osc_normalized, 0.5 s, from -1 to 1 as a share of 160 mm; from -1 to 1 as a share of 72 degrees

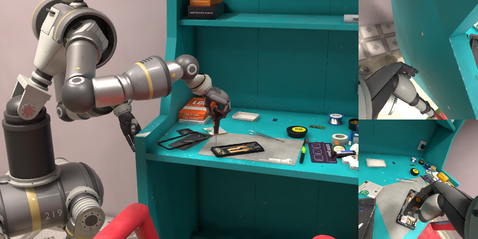R 517 -487 867, 7 22 -97, 95 -30 0, 12, tips 14 26 104, 20 54 106, 5 47 104, -8 37 47, -19 35 42. L 356 -233 727, -15 -90 -41, -48 -30 83, 81, tips 13 10 103, 18 -89 104, 3 -89 105, -11 -90 102, -24 -88 86. Camera -230 -1834 1407, 39 86 -34, 90 -43 -3

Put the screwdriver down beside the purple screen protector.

[0.036, 0.012, 0.000, 0.006, -0.004, 0.549, 1.00, -0.008, -0.004, 0.006, 0.000, 0.000, 0.000, 0.002, 0.007, 0.004, 0.000, 0.000, 0.000, 0.000, 0.000, 0.000, 0.000, 0.000, 0.000, 0.000, 0.000, 0.000, -1.00, 0.000, 0.000, 0.000, 0.000, 0.000, 0.000, 0.000, 0.000, 0.000, 0.000, 0.000, 0.000, 0.000, 0.000, 0.000]
